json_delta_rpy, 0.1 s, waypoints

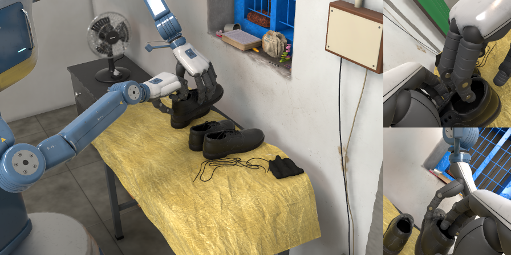R 532 383 893, 18 51 -84, 28 79 55, 51, tips 21 30 177, 34 103 178, 9 102 178, -14 57 94, -30 56 84. L 564 477 882, 0 7 -100, -94 33 2, 68, tips 22 -19 177, 29 -107 178, 6 -109 178, -18 -107 173, -39 -104 155. Camera 1296 -1080 1758, -37 78 -51, 91 41 -4

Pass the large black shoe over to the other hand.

{"right": {"position": {"x": -3.6, "y": -10.4, "z": 24.7}, "rotation": {"roll": -0.1, "pitch": 0.0, "yaw": 0.2}, "grip": 0.38, "thumb": {"thumb_x": 0.0, "thumb_y": 0.3, "thumb_z": -0.2}, "index": {"index_x": 0.2, "index_y": 0.3, "index_z": 0.0}, "middle": {"middle_x": -0.1, "middle_y": 0.1, "middle_z": 0.0}, "ring": {"ring_x": -0.1, "ring_y": 0.1, "ring_z": 0.2}, "little": {"little_x": -0.1, "little_y": 0.6, "little_z": -1.1}}, "left": {"position": {"x": 0.9, "y": 2.2, "z": -2.4}, "rotation": {"roll": 0.1, "pitch": 0.0, "yaw": 0.0}, "grip": 0.39, "thumb": {"thumb_x": 1.1, "thumb_y": -41.8, "thumb_z": -9.0}, "index": {"index_x": -0.5, "index_y": 24.9, "index_z": -5.2}, "middle": {"middle_x": 0.4, "middle_y": 12.2, "middle_z": -2.9}, "ring": {"ring_x": 0.6, "ring_y": 6.0, "ring_z": -0.9}, "little": {"little_x": 0.1, "little_y": 0.2, "little_z": 0.0}}}
